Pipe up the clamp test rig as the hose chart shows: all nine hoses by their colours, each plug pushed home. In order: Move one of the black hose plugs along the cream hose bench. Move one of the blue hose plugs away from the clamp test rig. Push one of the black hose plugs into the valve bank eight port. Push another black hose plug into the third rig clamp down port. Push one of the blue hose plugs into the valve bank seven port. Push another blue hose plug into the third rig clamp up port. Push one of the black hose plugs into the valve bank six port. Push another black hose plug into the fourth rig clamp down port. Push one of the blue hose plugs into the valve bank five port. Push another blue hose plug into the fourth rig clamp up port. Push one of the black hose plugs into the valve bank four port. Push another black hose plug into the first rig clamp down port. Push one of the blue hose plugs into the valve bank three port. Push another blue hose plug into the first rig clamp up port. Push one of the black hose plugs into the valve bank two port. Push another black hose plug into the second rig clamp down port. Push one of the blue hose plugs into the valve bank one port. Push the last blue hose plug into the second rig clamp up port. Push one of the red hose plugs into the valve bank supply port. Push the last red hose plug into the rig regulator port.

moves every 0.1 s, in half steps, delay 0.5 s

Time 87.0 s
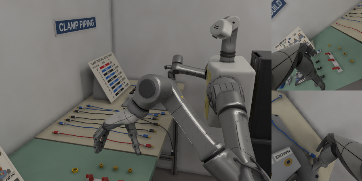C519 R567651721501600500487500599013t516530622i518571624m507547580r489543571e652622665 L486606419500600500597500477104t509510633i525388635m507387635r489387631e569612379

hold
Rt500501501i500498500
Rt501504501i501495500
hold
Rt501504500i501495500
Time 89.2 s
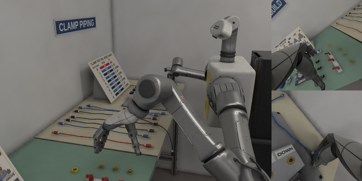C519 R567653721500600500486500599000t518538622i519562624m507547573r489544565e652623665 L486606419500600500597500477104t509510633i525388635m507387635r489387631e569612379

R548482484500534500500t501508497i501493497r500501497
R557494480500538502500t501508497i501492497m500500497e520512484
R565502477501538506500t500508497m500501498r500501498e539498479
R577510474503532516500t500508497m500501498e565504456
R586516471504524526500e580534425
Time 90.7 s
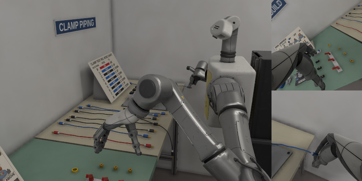C519 R602653709463592511528500596000t518539623i519561624m507549568r489547561e680639628 L486606419500600500597500477104t509510633i525388635m507387635r489387631e569612379

Rt500506498i501495498
Rt500504498i500497499m500499501
Rt500504498m500499502r500499502
Rm500499503
R500500502t500505498r500499502
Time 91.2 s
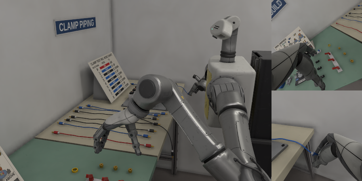C519 R603666709445582516528500596000t518539623i519561624m507549568r489547561e677652610 L486606419500600500597500477104t509510633i525388635m507387635r489387631e569612379

R498500502
hold
hold
hold
Rt500502499i500498499
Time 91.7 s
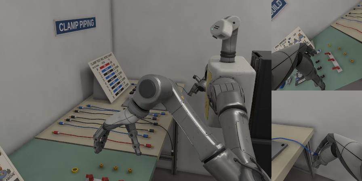C519 R602666709445582516529500596000t518538622i519561624m507548570r489546563e677652610 L486606419500600500597500477104t509510633i525388635m507387635r489387631e569612379

Rt500499500i500499500
Ri500501500
hold
Rt500498500i500503500m500500501r500500501
Rt499495500i499506500m500499505r500499504
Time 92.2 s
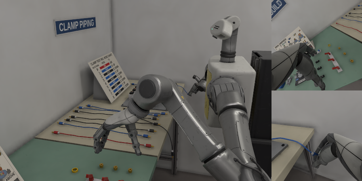C519 R602666709445582516528500596000t518538622i519562624m507548571r489545563e677652611 L486606419500600500597500477104t509510633i525388635m507387635r489387631e569612379

Rt499492500i499508499m500499506r500499506
Ri499507499m500500506r500499505
Rm500500502r500499504
Rt500499500m499500503
hold
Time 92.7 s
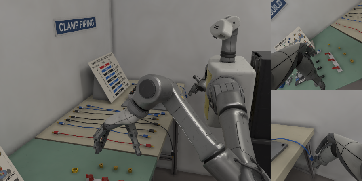C519 R602666709445582516528500596003t517536622i519564625m507548572r489545564e677652611 L486606419500600500597500477104t509510633i525388635m507387635r489387631e569612379

Rr500500501
hold
hold
R514482498e518482501
R525460494
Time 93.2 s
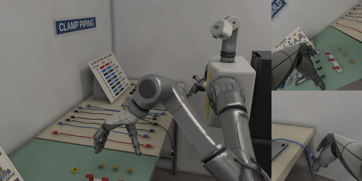C519 R602666709445582516528500596014t516529622i518572624m507547579r489543571e677652611 L486606419500600500597500477104t509510633i525388635m507387635r489387631e569612379

R527440493
R521426494
R510416500
R501414504
R493420505e516452548
R493428505
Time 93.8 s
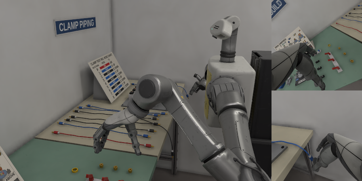C519 R605661708445582517529500596014t516530622i518572624m506547580r489543571e682647611 L486606419500600500597500477104t509510633i525388635m507387635r489387631e569612379

R494442503
R494456503
R496476503
hold
hold
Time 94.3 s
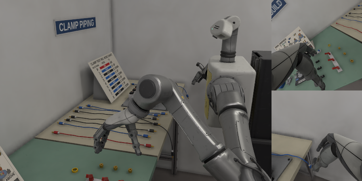C519 R607641708445582517529500596014t516530622i518572624m506547580r489543571e686638619 L486606419500600500597500477104t509510633i525388635m507387635r489387631e569612379

R502500500
hold
hold
B497501498
B488504492
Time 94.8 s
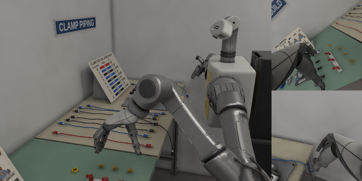C519 R605632709445582516529500596014t516530622i518572624m506547580r489543571e687632625 L486606419500600500597500477104t509510633i525388635m507387635r489387631e569612379

B475510483
B462515475
B452519468
B446521464
B443523461
B443523461
B446522464
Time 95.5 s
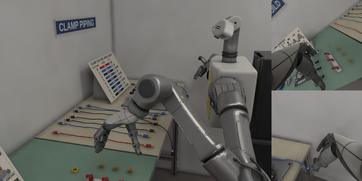C519 R617633705446582518532500595014t516530622i518572624m506547580r489543571e700632616 L488606420500600500596499474104t509510633i525388635m507387635r489387631e571612375

B453518469
B463514475
B475510483
B489505492
hold
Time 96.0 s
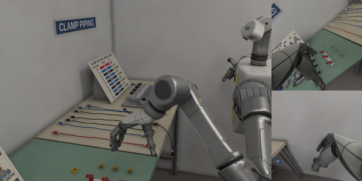C519 R667632684448582525544500590014t516530622i518572624m506547580r489543571e737632585 L501606418500600500592500461104t509510633i525388635m507387635r489387631e576612364

hold
hold
hold
hold
hold
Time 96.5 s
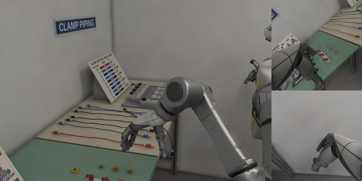C519 R690631671450582529550500587014t516530622i518572624m506547580r489543571e750632571 L507606416500600500589500455104t509510633i525388635m507387635r489387631e577612359

hold
hold
Rt499498503i499504504
Rt497488509i498515510
Rt495473512i498529511
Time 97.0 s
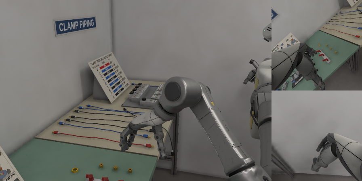C519 R690632671450582529550500587014t516530622i518572624m506547580r489543571e750632571 L506606417500600500589500455104t509510633i525388635m507387635r489387631e577612359

Rt494466507i500532506
Ri501519501
Ri501510498
Rt499494499
hold
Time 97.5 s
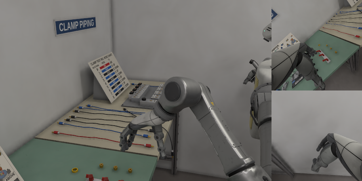C519 R689632672450582529550500587027t514522629i516583632m506547580r489543571e749632571 L506606417500600500589500455104t509510633i525388635m507387635r489387631e577612359

hold
R498498500500500502500
R492498503503500504500e498500502
R481494505506502509500e499500504
R469492507507502515500i500504499e497502507
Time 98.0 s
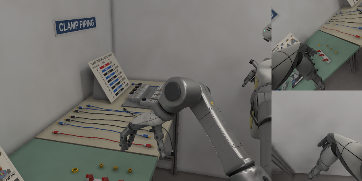C519 R689632672450582529550500587071t509490633i516608635m506547580r489543571e749632571 L506606417500600500589500455104t509510633i525388635m507387635r489387631e577612359

R459488509510502521500e495504507
R447484509510500525500e493506509
R434478507511500530500e492508512
R421474504513498538500e490508512
R410470497514496544500e490508512
R402466487511492551500e488510514
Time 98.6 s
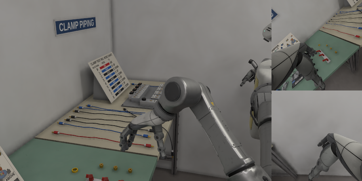C519 R684630673444576532551501586072t509490633i516610635m506547580r489543571e749633573 L506606417500600500589500455104t509510633i525388635m507387635r489387631e577612359

R394460476508488556500e489512516
R386456463505482562500e487512517
R381452446499474565500e487510517
R382450427494468568500e485510517
R373446411498456559500e479512530
